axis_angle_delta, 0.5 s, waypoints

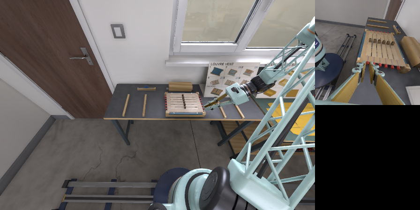R 570 -184 65, 0 71 -70, 100 -1 0, 15. Base. Head 0 50. Camera 58 209 707, 64 0 -77, 0 -100 0

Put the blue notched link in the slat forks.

position: 3.5 6.3 5.4; rotation: -0.91 0.37 0.20 8.6; gripper: 3.0
base: 0.0 0.0 0.0
head: 0.5 0.0
